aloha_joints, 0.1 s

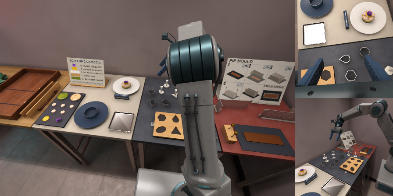R joints -32 31 -42 83 53 80 -105, 609 158 314, 4 53 -85, 100 -7 0, 80. Torso joints 581. Base. Camera 3 160 713, 68 8 -72, 12 -99 0
[-0.559, 0.533, -0.727, 1.450, 0.923, 1.399, -1.827, 0.73, 0.581, 0.000, 0.000, 0.000]

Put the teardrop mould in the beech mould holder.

[-0.563, 0.534, -0.733, 1.444, 0.924, 1.406, -1.823, 0.73, 0.564, 0.000, 0.000, 0.000]
